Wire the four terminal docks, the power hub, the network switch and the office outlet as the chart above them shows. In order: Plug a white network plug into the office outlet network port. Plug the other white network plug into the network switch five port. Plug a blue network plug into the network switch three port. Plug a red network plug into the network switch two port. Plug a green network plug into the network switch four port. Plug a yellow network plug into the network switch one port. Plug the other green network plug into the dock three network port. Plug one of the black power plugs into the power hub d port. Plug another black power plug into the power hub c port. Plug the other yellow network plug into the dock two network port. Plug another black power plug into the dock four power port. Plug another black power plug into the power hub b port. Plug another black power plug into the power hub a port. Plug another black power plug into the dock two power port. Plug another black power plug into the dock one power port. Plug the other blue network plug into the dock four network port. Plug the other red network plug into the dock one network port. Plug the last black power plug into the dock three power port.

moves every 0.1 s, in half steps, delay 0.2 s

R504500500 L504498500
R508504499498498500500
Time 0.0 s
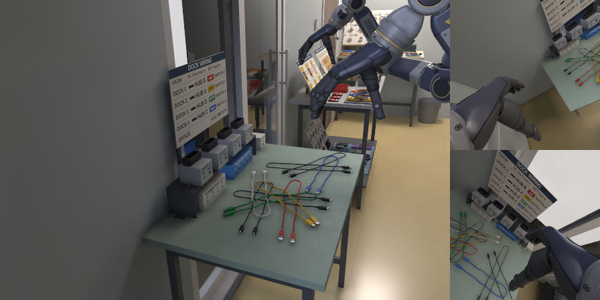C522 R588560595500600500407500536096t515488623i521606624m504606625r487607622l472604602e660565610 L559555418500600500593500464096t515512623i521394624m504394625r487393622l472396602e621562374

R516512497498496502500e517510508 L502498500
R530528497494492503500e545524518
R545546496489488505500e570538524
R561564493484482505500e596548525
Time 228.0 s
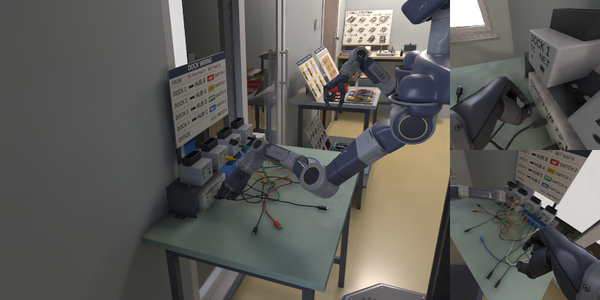C522 R613611619499593463400500502015t515526624i516568625m507544574r490541566l479539560e693618627 L489670547449582526545500589001t515466624i516445626m506454562r489457556l478458551e568631491

Lt505468485i507532482l500501500
L497498506t506462480i509538476
L495498510t506461479i509539474
L495498510500498502500i509540474
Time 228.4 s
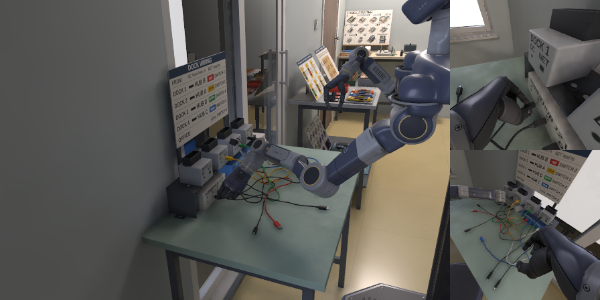C522 R613611619499593463400500502015t515526624i516568625m507544574r490541566l479539560e693618627 L489670547449582526545500589000t515465624i516445626m506454562r489457556l478458551e568631491

L493500511
hold
L493500507502502500500
hold
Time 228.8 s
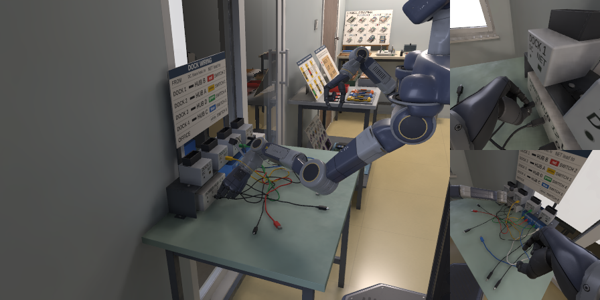C522 R614611618499593463400500502015t515526624i516568625m507544574r490541566l479539560e693618627 L489670548448582524543501590000t515464623i516443626m506454562r489457556l478458551e567629494

L495498506
hold
hold
L493500505
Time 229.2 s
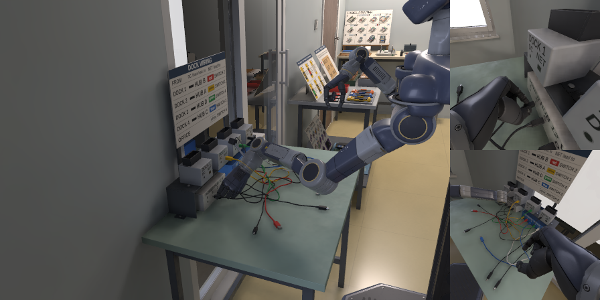C522 R614611618499593463400500502015t515526624i516568625m507544574r490541566l479539560e693618627 L489670548448582524543500590000t515463623i516443626m506454562r489457556l478458551e567629494

L491500505
L487498507502500500500
L485498511502498500500
L483498514500498502500t509464480i510542473
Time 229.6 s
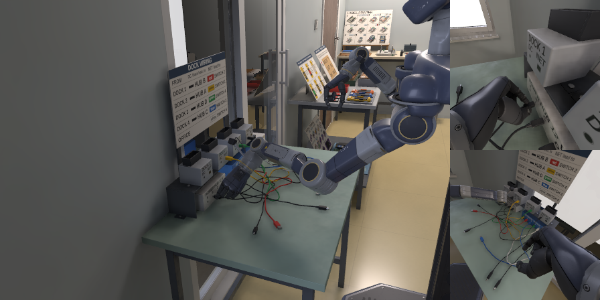C522 R614611618499593463400500502015t515526624i516568625m507544574r490541566l479539560e693618627 L489670548448582524543500590000t514463623i516443626m506454562r489457556l478458551e567629494

L485500515500498502500
L489498513t507464480
hold
hold
